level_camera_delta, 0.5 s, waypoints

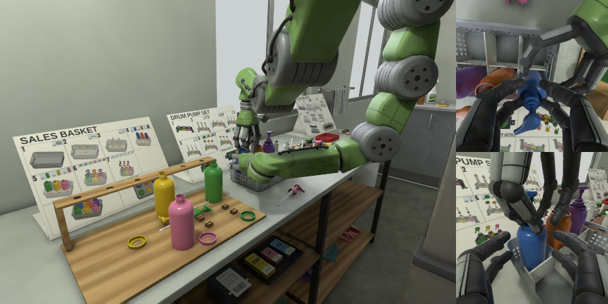R 67 329 910, -14 24 96, 99 1 14, 68, tips 18 -42 147, 18 42 147, -18 42 147, -18 -42 146. L 75 287 937, 0 100 -1, -68 -1 -74, 21, tips 18 19 147, 18 -19 147, -18 -21 147, -18 21 147. Base. Camera 1276, 0 31 95, 100 0 0

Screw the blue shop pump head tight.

R497509536500500500499t500500500i500500500m500501500r500500500 L506500510500431500501t500500500i500499500m500505499r500496500 B500500500
